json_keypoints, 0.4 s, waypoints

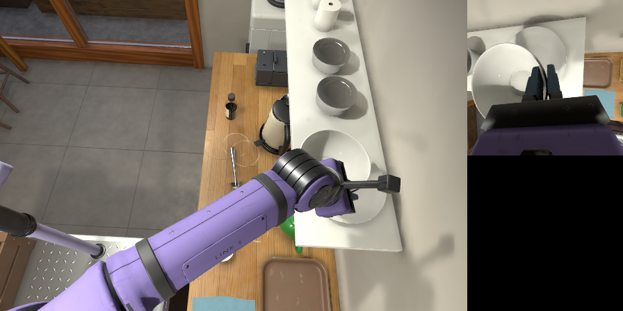R 780 316 576, 65 18 -74, 15 -98 -10, 11. Camera 556 121 1116, 0 44 -90, 100 5 2
{"arm": {"points": [702.1, 294.3, 664.0, 777.8, 331.0, 577.1, 782.7, 300.1, 573.9]}}

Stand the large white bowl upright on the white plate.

{"arm": {"points": [762.0, 287.0, 635.3, 839.1, 318.8, 548.4, 842.2, 298.9, 546.2]}}
